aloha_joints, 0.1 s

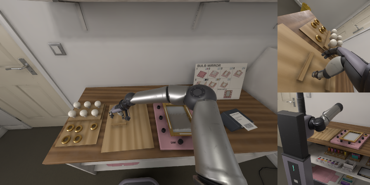R joints 111 16 55 94 -54 -26 -22, 471 115 72, 0 0 -100, 22 97 0, 58, tips 13 5 105, 20 75 106, 5 75 105, -8 34 55. Torso joints 700. Base. Head -3 43. Camera 134 -5 598, 73 -4 -68, -5 -100 0
[1.945, 0.272, 0.961, 1.640, -0.935, -0.453, -0.386, 0.72, 0.013, 0.005, 0.105, 0.020, 0.075, 0.106, 0.005, 0.075, 0.105, -0.008, 0.034, 0.055, 0.700, 0.000, 0.000, 0.000, -0.050, 0.749]

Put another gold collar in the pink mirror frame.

[1.860, 0.073, 1.056, 1.455, -0.892, -0.520, -0.450, 0.72, 0.013, 0.004, 0.105, 0.020, 0.075, 0.106, 0.005, 0.075, 0.105, -0.008, 0.034, 0.055, 0.700, 0.000, 0.000, 0.000, -0.050, 0.749]
